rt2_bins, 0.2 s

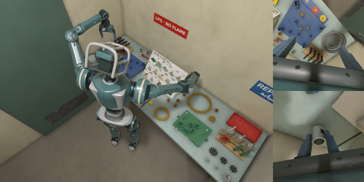R 532 -571 880, 33 12 -94, -32 95 1, 32. L 503 220 1285, 0 0 -100, 0 100 0, 110. Base. Camera -530 -363 2153, 53 17 -83, 29 -96 -2

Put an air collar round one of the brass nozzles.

0 128 128 163 128 128 128 188 128 128 128 128 128 128 0 128 128 128
